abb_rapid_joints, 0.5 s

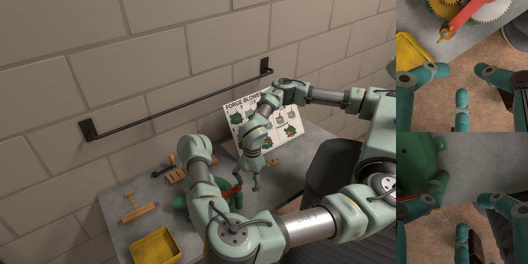R joints 91 -2 -93 95 -123 105 42, 408 106 133, 1 0 -100, -93 -37 -1, 48, tips 0 -36 148, 26 15 147, -26 15 146. L joints 105 57 -100 105 -117 110 -109, 473 327 201, 0 0 -100, -50 -87 0, 36, tips 0 26 146, 22 -13 147, -23 -13 147. Torso joints 274. Base. Camera 128 724 876, 51 -62 -59, -81 -57 -10
T_ROB_R: MoveAbsJ [91.1,-1.8,-92.7,95.2,-123.2,105.3,42.0], vmax, fine, tool0;
T_ROB_R: g_MoveTo 48.1;
T_ROB_R: Set_thumb [0.0,-35.6,147.7];
T_ROB_R: Set_index [26.2,15.2,146.8];
T_ROB_R: Set_middle [-26.2,15.1,146.5];
T_ROB_L: MoveAbsJ [105.1,57.4,-99.9,105.0,-117.4,110.3,-108.6], vmax, fine, tool0;
T_ROB_L: g_MoveTo 36.0;
T_ROB_L: Set_thumb [0.0,26.1,146.5];
T_ROB_L: Set_index [22.3,-13.1,146.6];
T_ROB_L: Set_middle [-22.6,-13.1,146.8];
Set_torso [274.1];
Set_base [0.0,0.0,0.0];

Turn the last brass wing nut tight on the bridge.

T_ROB_R: MoveAbsJ [91.7,-7.9,-93.2,86.8,-121.7,104.8,39.7], vmax, fine, tool0;
T_ROB_R: g_MoveTo 43.9;
T_ROB_R: Set_thumb [0.0,-28.8,146.2];
T_ROB_R: Set_index [26.0,15.0,146.7];
T_ROB_R: Set_middle [-26.1,15.4,146.4];
T_ROB_L: MoveAbsJ [105.3,57.3,-99.9,104.7,-117.3,110.5,-108.9], vmax, fine, tool0;
T_ROB_L: g_MoveTo 35.9;
T_ROB_L: Set_thumb [0.0,26.4,146.6];
T_ROB_L: Set_index [21.8,-12.5,145.9];
T_ROB_L: Set_middle [-22.3,-12.9,147.0];
Set_torso [272.2];
Set_base [0.0,-0.1,0.0];
